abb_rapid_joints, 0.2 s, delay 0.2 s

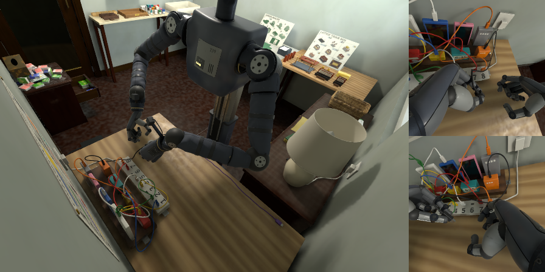R joints 11 50 -50 118 36 -39 90, 400 -86 146, -12 78 -61, 92 -15 -37, 18, tips 17 24 106, 17 70 108, 6 44 74, -10 40 66, -21 39 60. L joints 27 31 -54 109 47 -59 78, 429 -18 177, -33 -71 -62, -89 3 45, 0, tips 14 -35 124, 16 -54 126, 6 -45 62, -10 -43 56, -22 -42 51. Torso joints 885. Base. Camera 708 497 856, -56 -42 -72, -69 71 12
T_ROB_R: MoveAbsJ [11.4,50.4,-50.0,118.2,35.8,-39.5,89.8], vmax, fine, tool0;
T_ROB_R: g_MoveTo 18.1;
T_ROB_R: Set_thumb [16.7,23.7,106.4];
T_ROB_R: Set_index [17.1,70.1,107.6];
T_ROB_R: Set_middle [6.5,43.6,74.1];
T_ROB_R: Set_ring [-10.1,40.1,65.5];
T_ROB_R: Set_little [-21.2,38.9,59.6];
T_ROB_L: MoveAbsJ [27.2,31.2,-53.6,109.1,46.9,-59.4,78.4], vmax, fine, tool0;
T_ROB_L: g_MoveTo 0.0;
T_ROB_L: Set_thumb [14.4,-35.3,124.4];
T_ROB_L: Set_index [16.2,-54.2,125.5];
T_ROB_L: Set_middle [6.5,-45.1,62.4];
T_ROB_L: Set_ring [-10.2,-43.4,55.7];
T_ROB_L: Set_little [-22.2,-42.1,50.7];
Set_torso [885.2];
Set_base [0.0,0.0,0.0];

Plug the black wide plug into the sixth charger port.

T_ROB_R: MoveAbsJ [1.8,46.9,-42.3,121.8,9.8,-45.2,98.5], vmax, fine, tool0;
T_ROB_R: Set_thumb [16.4,22.9,106.4];
T_ROB_R: Set_middle [6.5,43.7,73.9];
T_ROB_R: Set_ring [-10.1,40.2,65.7];
T_ROB_R: Set_little [-20.9,38.9,59.6];
T_ROB_L: MoveAbsJ [29.7,27.7,-58.2,108.2,30.4,-63.0,78.3], vmax, fine, tool0;
T_ROB_L: g_MoveTo 0.3;
T_ROB_L: Set_thumb [16.1,-47.8,120.7];
T_ROB_L: Set_index [18.2,-41.9,120.9];
T_ROB_L: Set_middle [6.5,-45.0,62.2];
T_ROB_L: Set_ring [-10.3,-43.7,55.6];
T_ROB_L: Set_little [-21.7,-41.7,51.0];
Set_base [0.2,0.0,0.0];
